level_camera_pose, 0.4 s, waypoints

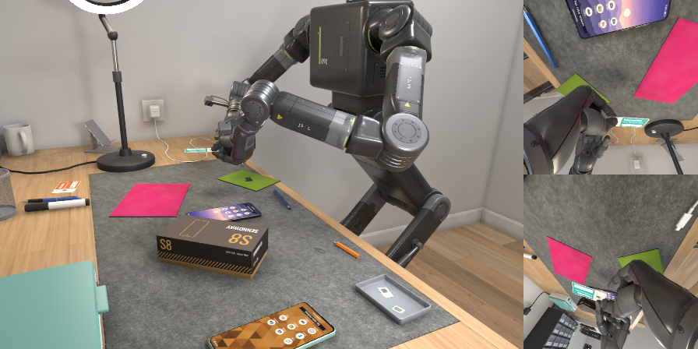R -117 272 1049, -24 4 -97, 3 100 3, 13, tips 15 27 124, 15 66 125, 6 43 74, -10 40 67, -22 39 60. L -116 271 978, -71 22 66, -32 -95 -3, 0, tips 15 -43 124, 17 -52 125, 6 -45 63, -10 -43 56, -22 -41 51. Camera 377, 0 32 95, 100 -1 0
R471568512476504403503600503013t500500500i500500500m500500500r500500500l500500500 L471568495429522566468405497000t500500500i500500500m500500500r500500500l500500500

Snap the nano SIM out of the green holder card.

R469568506476504403503600503013t500499500m500501500l501500500 L471568495429522566468405497001t509474487i505527485m500500501r501501501
